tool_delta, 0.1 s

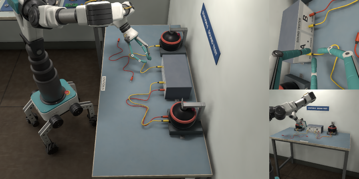R 73 1024 1064, 58 71 -40, -59 71 39, 22, tips 0 -17 199, 15 8 199, -15 9 199. Base. Camera 1128, 0 77 63, 100 0 0

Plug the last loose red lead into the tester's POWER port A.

R515515483500518518501t500500500i501500500m500500500 B500500500
